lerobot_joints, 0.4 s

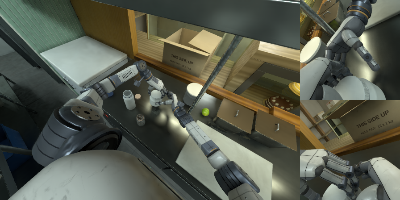R joints 39 2 -75 58 28 2 89, 460 226 126, -10 94 -33, 99 12 2, 96, tips 15 -12 123, 20 107 123, 4 107 125, -12 107 121, -27 101 104. L joints 32 50 -30 78 89 -73 -65, 455 264 123, 0 0 -100, -37 93 0, 67, tips 16 -6 124, 22 -87 126, 5 -90 125, -12 -86 122, -26 -86 109. Torso joints 719. Head 37 54. Camera 98 44 650, 46 35 -81, 61 -80 0
{"right_j1.pos": 39.1, "right_j2.pos": 1.5, "right_j3.pos": -75.0, "right_j4.pos": 58.3, "right_j5.pos": 28.3, "right_j6.pos": 2.3, "right_j7.pos": 88.8, "right_grip.pos": 100, "right_thumb_x.pos": 15.3, "right_thumb_y.pos": -12.3, "right_thumb_z.pos": 123.0, "right_index_x.pos": 20.3, "right_index_y.pos": 107.4, "right_index_z.pos": 123.5, "right_middle_x.pos": 4.0, "right_middle_y.pos": 106.6, "right_middle_z.pos": 125.0, "right_ring_x.pos": -12.2, "right_ring_y.pos": 107.2, "right_ring_z.pos": 121.5, "right_little_x.pos": -27.3, "right_little_y.pos": 101.2, "right_little_z.pos": 103.9, "left_j1.pos": 31.6, "left_j2.pos": 50.5, "left_j3.pos": -29.5, "left_j4.pos": 77.9, "left_j5.pos": 88.8, "left_j6.pos": -72.9, "left_j7.pos": -64.5, "left_grip.pos": 70, "left_thumb_x.pos": 16.2, "left_thumb_y.pos": -6.4, "left_thumb_z.pos": 124.4, "left_index_x.pos": 22.2, "left_index_y.pos": -87.2, "left_index_z.pos": 125.5, "left_middle_x.pos": 4.9, "left_middle_y.pos": -90.2, "left_middle_z.pos": 125.4, "left_ring_x.pos": -12.1, "left_ring_y.pos": -86.4, "left_ring_z.pos": 121.8, "left_little_x.pos": -26.1, "left_little_y.pos": -86.4, "left_little_z.pos": 108.8, "t1.pos": 718.7, "pan.pos": 37.3, "tilt.pos": 54.4}

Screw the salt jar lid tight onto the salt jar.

{"right_j1.pos": 39.1, "right_j2.pos": 4.4, "right_j3.pos": -75.0, "right_j4.pos": 61.4, "right_j5.pos": 28.6, "right_j6.pos": 2.0, "right_j7.pos": 88.9, "right_grip.pos": 100, "right_thumb_x.pos": 15.3, "right_thumb_y.pos": -12.4, "right_thumb_z.pos": 123.3, "right_index_x.pos": 21.3, "right_index_y.pos": 105.2, "right_index_z.pos": 124.0, "right_middle_x.pos": 4.1, "right_middle_y.pos": 106.7, "right_middle_z.pos": 125.0, "right_ring_x.pos": -12.1, "right_ring_y.pos": 107.2, "right_ring_z.pos": 121.5, "right_little_x.pos": -28.0, "right_little_y.pos": 104.3, "right_little_z.pos": 101.8, "left_j1.pos": 20.8, "left_j2.pos": 54.2, "left_j3.pos": -26.5, "left_j4.pos": 86.4, "left_j5.pos": 79.2, "left_j6.pos": -55.9, "left_j7.pos": -38.9, "left_grip.pos": 55, "left_thumb_x.pos": 16.5, "left_thumb_y.pos": -38.7, "left_thumb_z.pos": 119.2, "left_index_x.pos": 21.0, "left_index_y.pos": -72.6, "left_index_z.pos": 124.7, "left_middle_x.pos": 6.2, "left_middle_y.pos": -78.2, "left_middle_z.pos": 124.4, "left_ring_x.pos": -11.8, "left_ring_y.pos": -81.7, "left_ring_z.pos": 121.7, "left_little_x.pos": -28.0, "left_little_y.pos": -86.2, "left_little_z.pos": 109.0, "t1.pos": 718.8, "pan.pos": 37.3, "tilt.pos": 54.4}
